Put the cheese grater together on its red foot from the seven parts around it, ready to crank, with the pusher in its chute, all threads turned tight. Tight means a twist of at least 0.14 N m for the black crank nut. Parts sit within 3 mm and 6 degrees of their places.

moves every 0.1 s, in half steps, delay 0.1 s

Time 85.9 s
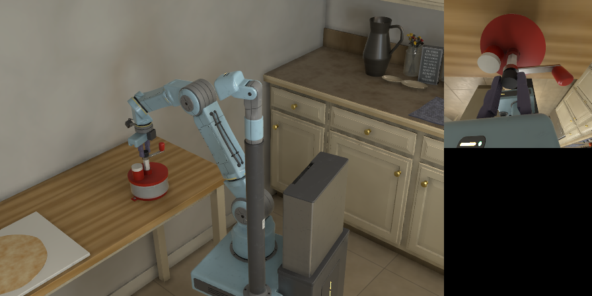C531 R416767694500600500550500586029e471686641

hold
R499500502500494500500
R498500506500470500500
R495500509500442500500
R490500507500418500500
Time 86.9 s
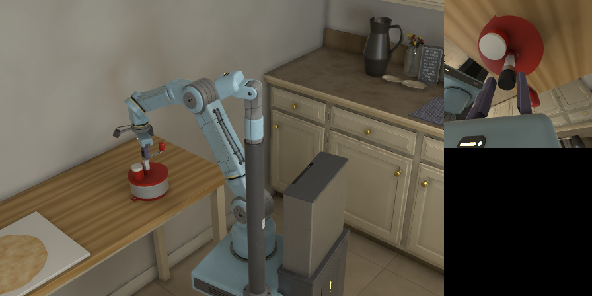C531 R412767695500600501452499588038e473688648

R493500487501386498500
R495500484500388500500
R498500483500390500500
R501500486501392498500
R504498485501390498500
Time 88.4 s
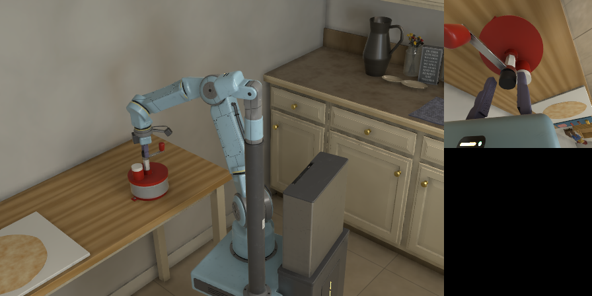C531 R417767687500600501542501409038e488688659

R509500512500398500500
R506500515500398500500
R505500514500412500500
R503500510500430500500e511512526
R498500506500460500500e504510518
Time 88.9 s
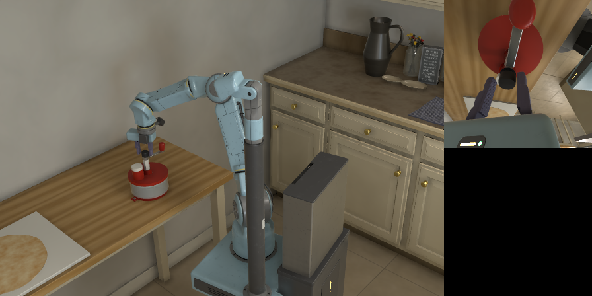C531 R419767691500600500598500481038e492690665

R493500502500484500462
hold
hold
R502500501
hold
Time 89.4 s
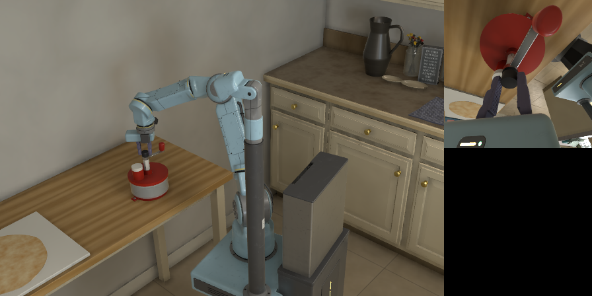C531 R418767691500600500600500500026e492692667

hold
R502500501500504500500
R501500498500526500500
R501500496500554500500
R500500493500580500500
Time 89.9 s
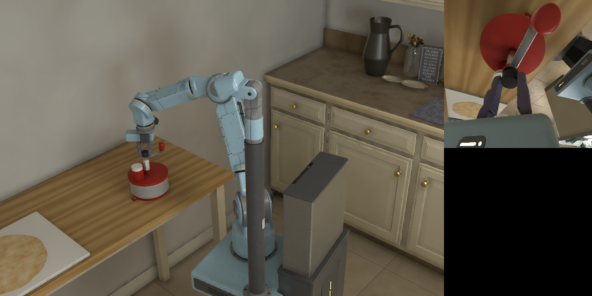C531 R418767691500600500600500492026e492691667

R499500492500596500500
R496500492500602500500
R493500492500606500500e486490479
R492500494500604500500e486494482
R491500495500602500500
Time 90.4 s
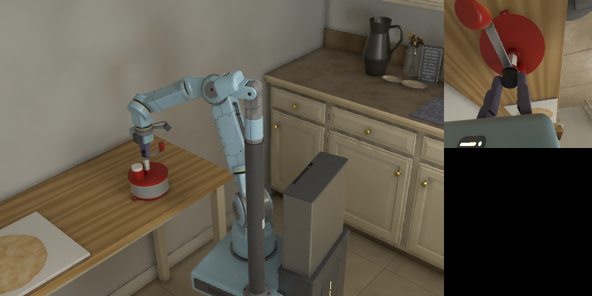C531 R416767688500600500558500418026e488688660

R490500497500604500500
R490500500499606502500
R489500501499610502500
R489500504500610500500
R491500505500608500500
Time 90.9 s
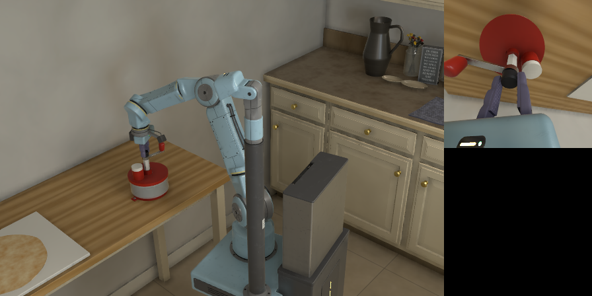C531 R414767688499600501473501404026e483687655

R493500510499606502500e485502493
R494500511499606502500
R496500512499610502500
R499500512499610502500
R500500513499608502500
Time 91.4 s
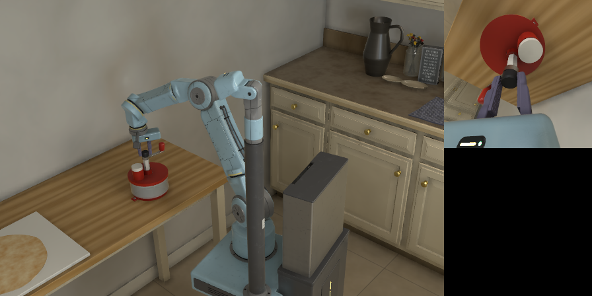C531 R411767690500600501401501484026e477687651

R503500512499608502500
R506500512499608502500
R507500510500608503500
R508500509500606503500e497498490
R511500506500608500500
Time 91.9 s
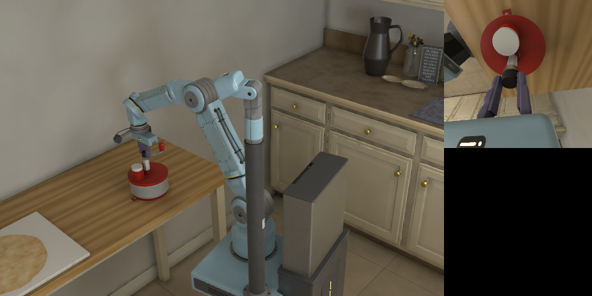C531 R412767693501600500434500576026e473687647

R512500504500608500500
R512500501502606501500
R510500500500598500500
R508500499499582502500
R506500499502554501500
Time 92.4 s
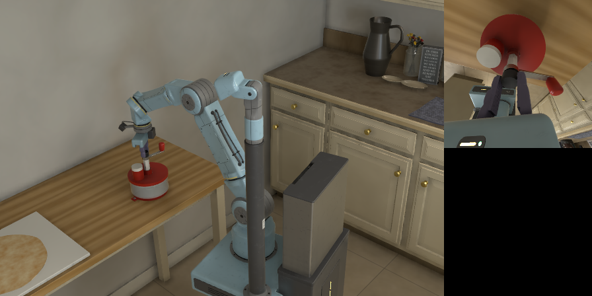C531 R415767694501600500528500596026e472687643

R503500500500524500500
hold
hold
R500500500500500500512
hold
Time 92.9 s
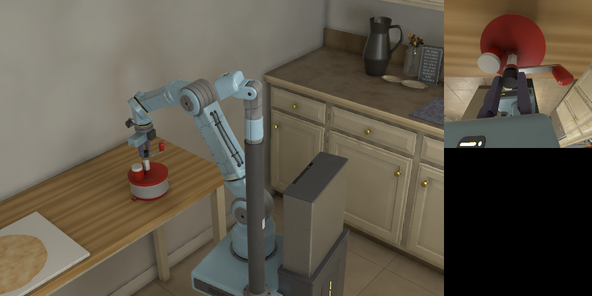C531 R416767694500600500551500586026e471686641

hold
hold
R499500502500494500500
R498500506500472500500
R495500509500444500500
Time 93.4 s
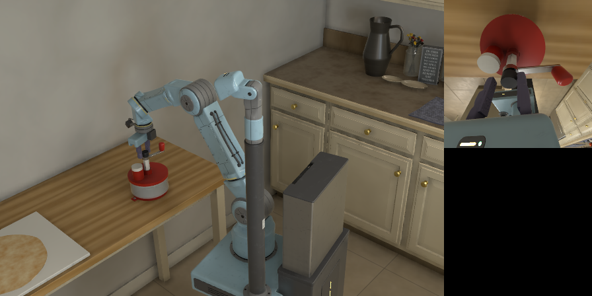C531 R416767694500600500551499586038e471686642

R491500505500418500500
R486500502500400500500e507504523
R484500498501392498500e509504525
R485500496501388498500
R485500491500386500500
